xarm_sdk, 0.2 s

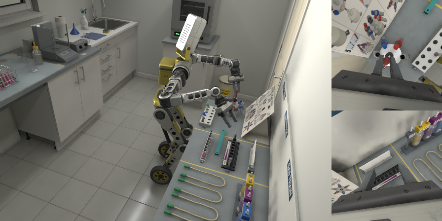R 419 -546 1050, 61 -35 -71, -50 -87 0, 64. L 485 1 984, 26 -23 -94, -95 -21 -21, 19. Base. Camera 210 -1793 1886, -12 83 -55, 98 19 6
right.set_servo_cartesian([419.1, -546.2, 1049.9, 179.8, -44.9, -29.6])
right.set_gripper_position(495)
left.set_servo_cartesian([484.6, 1.5, 984.0, -167.3, -15.8, -80.9])
left.set_gripper_position(144)
base.move(0.0, 0.0, 0.0)

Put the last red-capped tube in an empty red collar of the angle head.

right.set_servo_cartesian([419.0, -546.1, 1050.0, 179.8, -44.9, -29.6])
left.set_servo_cartesian([484.2, 3.1, 980.8, -167.3, -15.4, -80.9])
left.set_gripper_position(115)
base.move(-0.1, 0.0, 0.0)
